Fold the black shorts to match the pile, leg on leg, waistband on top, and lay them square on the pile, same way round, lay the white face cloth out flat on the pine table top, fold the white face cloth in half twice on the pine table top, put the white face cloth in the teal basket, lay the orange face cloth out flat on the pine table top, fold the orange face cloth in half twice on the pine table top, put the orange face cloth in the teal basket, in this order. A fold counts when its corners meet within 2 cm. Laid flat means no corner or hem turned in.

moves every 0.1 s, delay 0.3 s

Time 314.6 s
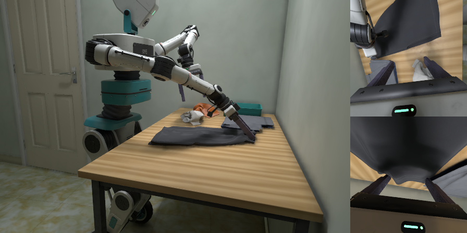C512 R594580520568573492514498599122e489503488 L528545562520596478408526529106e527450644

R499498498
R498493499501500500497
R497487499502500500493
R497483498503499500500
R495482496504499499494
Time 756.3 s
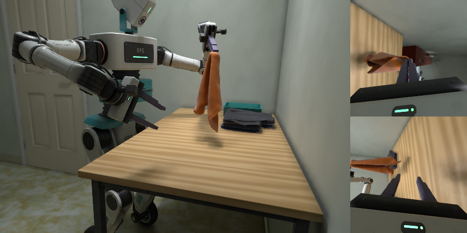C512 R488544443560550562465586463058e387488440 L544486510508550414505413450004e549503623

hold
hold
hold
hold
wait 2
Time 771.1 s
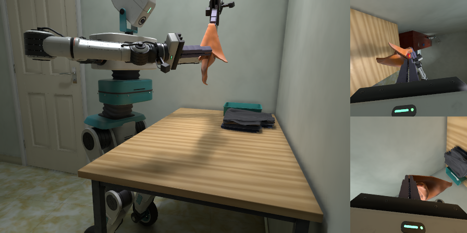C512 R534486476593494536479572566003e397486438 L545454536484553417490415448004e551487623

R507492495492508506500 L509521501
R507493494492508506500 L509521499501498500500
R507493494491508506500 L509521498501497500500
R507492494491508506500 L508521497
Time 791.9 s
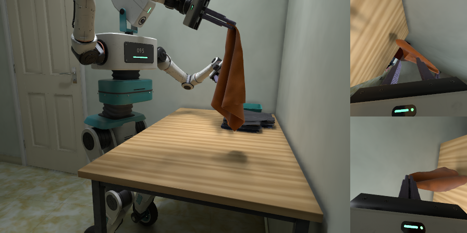C512 R551466462580542458463591519003e426433465 L560517533496528404561425475054e525529654

R497500504500492500500 L493503495497501506500
R497499504500492500500 L493503495497500506497
R497499504500491500500 L493503495497500506500
R497499505500491500500 L493502495497500506500
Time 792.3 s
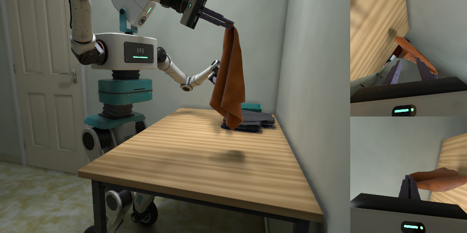C512 R549466464584542467461591515003e422434462 L558518531493524403566429477054e523532653

R497499505500492500500 L493503495497500506500
R497499505500492500500 L493503495497500506500
R497499504500492501500 L493503495497500506500
R496499503500492500500 L493503495497500506500
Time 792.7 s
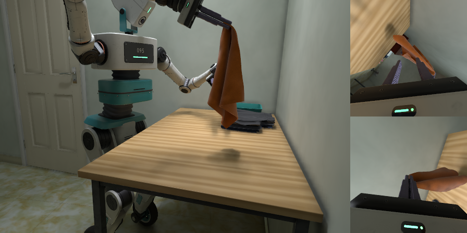C512 R548465466588542478459591511003e418437458 L555519529491519402573434481051e521535652

R497499504500491500500 L493503495497501506500
R497499504500491500500 L493503495497501506500
R497499504500492500500 L494503494497500506500
R497499505500492500500e495506494 L494503495497500506500
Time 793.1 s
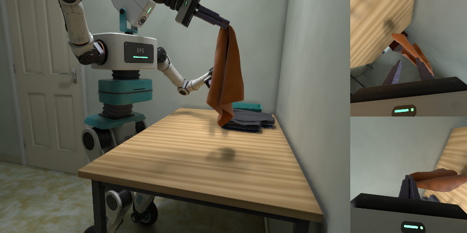C512 R547465467590542488458591506003e414440455 L552521526489513401579441483051e519538650

R497499505500492500500 L493503495497500506500
R497499504500492500500 L493503495497500506500
R497499504500492500500 L493502495497500506500
R497499504500491500500 L493503495497500506500
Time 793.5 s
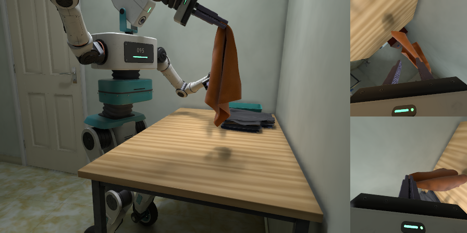C512 R545464469591542500458591500003e412444452 L549522524488508401584447485051e516541648

R497499504500491500500 L493503495497500506500
R497498504500492500500 L493503495497500506497
R497498504499492500500 L493503495497500506500
R497499505500492500500 L493503495497501506500
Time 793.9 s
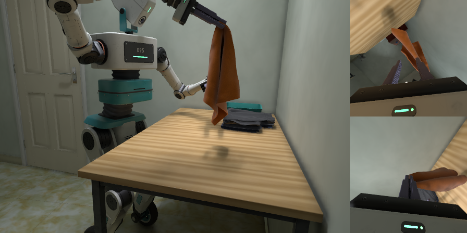C512 R544464471590543511458591495003e411449449 L546523522487502401588455488051e513545647

R497500504500492500500 L493503495497501506500
R497499504500491499500 L493503494497500506500
R497498504500491499500 L493503495497500506500
R497499504500492500500e503506498 L493502495497500506500
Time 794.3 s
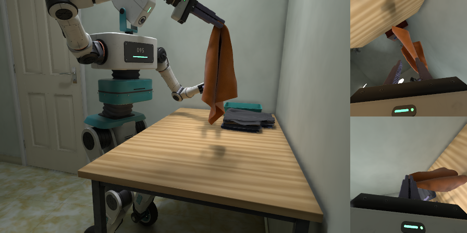C512 R543464473588543522459590490003e412454446 L543524520487497401592463489048e509548645

R497499505500492500500 L494503495497500506500
R497499505500492500500 L493503495497500506500
R497499504500492500500 L493503495497500506500
R497499504500492500500 L493502495496500506500
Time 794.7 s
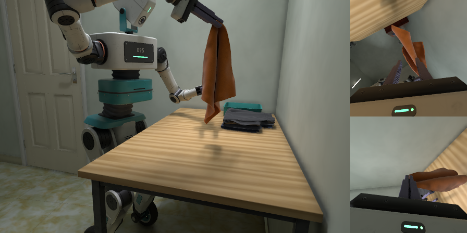C512 R541463475585542533461591485003e413458445 L540526517487491401595471490048e506551643

R497499505500492500500 L493503495497500506500
R497499505500491500500 L493503495497500506497
R497498504500491500500 L493503495497500506497
R497499504500492500500 L493503495497501506500
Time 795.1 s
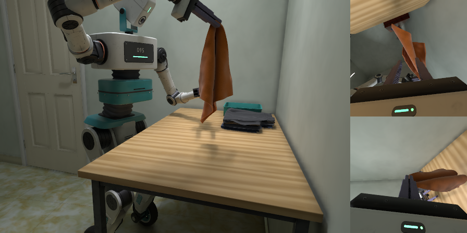C512 R540463477580542543463591480003e416461444 L537527515488485402598480492048e501554640

R497499504500492500500 L493503495497501506500
R497499504500492500500 L494503495497500505500
R497499504500493500500 L495503495497500505500
R497499504500494499500 L495502496498500505500
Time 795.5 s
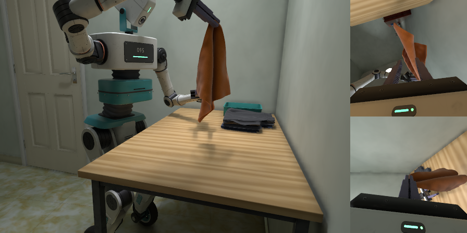C512 R539462479574542553465591476003e420464444 L533528513489480403599488492048e496557637

R498499503500494499500 L495502497498500504500
R498499502500495500500 L495502497498500503500
R499499502500496500500 L496502497499500503500
R499500502499497500500 L497501498499500502500
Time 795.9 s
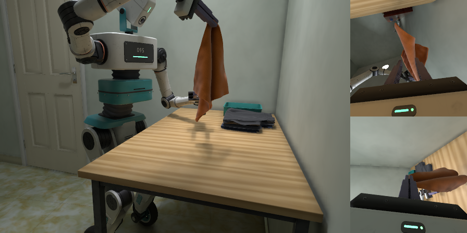C512 R537462480568542560469591472003e423465444 L531529511491475404600496492045e492559635

R499500502499498500500 L498500499499500501500
R500499501500499500500 L499500499499500501500
hold
Re502504500
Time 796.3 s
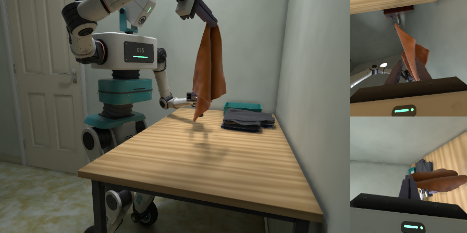C512 R537462481564542564470591470003e426466445 L530530510492473404600499492045e489560633

hold
hold
hold
hold
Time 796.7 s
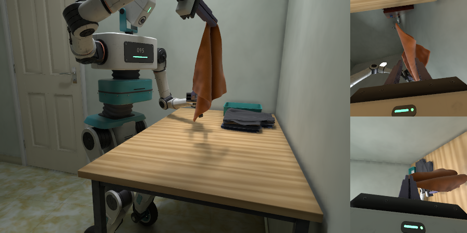C512 R537461481564542564470591470003e427466445 L529530510492472404600500492045e488560633

hold
hold
hold
hold
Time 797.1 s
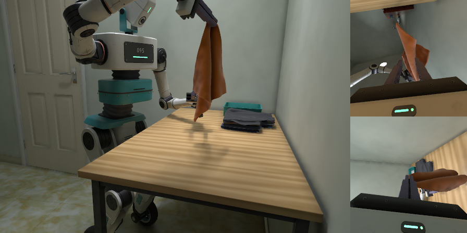C512 R537461481564542564470591470003e427467445 L529530510492472404600500492045e489560633

hold
hold
hold
hold
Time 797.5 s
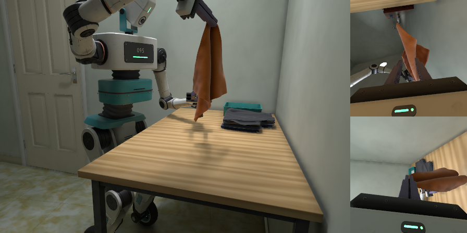C512 R537461481564542564470591470003e427467445 L529530510492472404600500492045e489560633

hold
L496500499500498500500
L491500497500496500497
L487499494500494500500
L485497492500492500500
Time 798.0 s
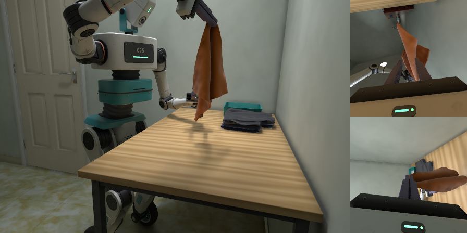C512 R537461481564542564470591470003e427467445 L529530510492472404600500492045e489560633

L485497491500490500500
L486497490500490500495
L488496488500490500500
L490496487500490501500
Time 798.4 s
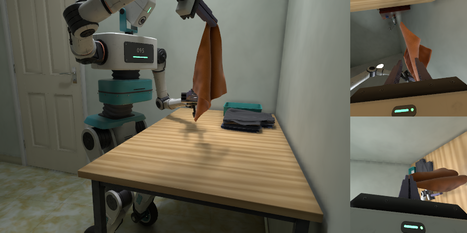C512 R537461481564542564470591470003e427467445 L524529508501472404600500501043e482561633

L492496487500490501500
L494497487500491500500
L496497492500495500500e513499500
L499499498500498500497e521497507
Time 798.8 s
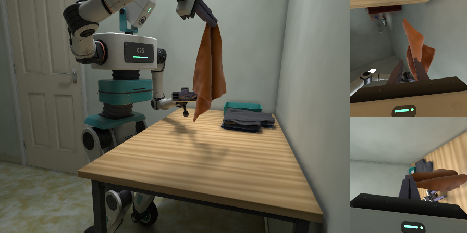C512 R537461481564542564470591470003e427467445 L519528503516472405599500517038e474562632

R500500500 Le517497507
L500500500
hold
hold
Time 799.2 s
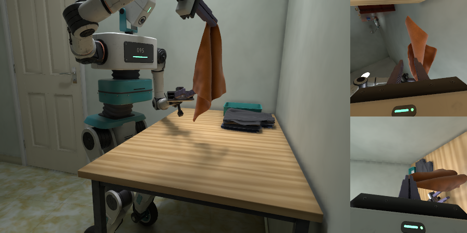C512 R537461481564542564470591470003e427466445 L517527499525472407597500526038e478562632

hold
hold
L499499498e498501497
L498498491500497500500e483505485
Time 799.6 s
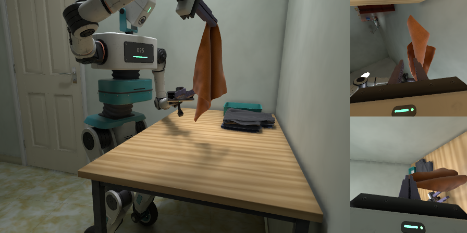C512 R537461481564542564470591470003e427467445 L517527499525472407597500526035e480562632

L498497487501495500500e472506477
L498498490
L500499494
R500500500
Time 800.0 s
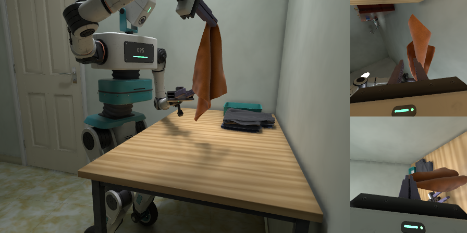C512 R537461481564542564470591470003e427466445 L517526498525472407596500526035e478562630

L501500499
L502497492e506502492
L504495485
L503496489
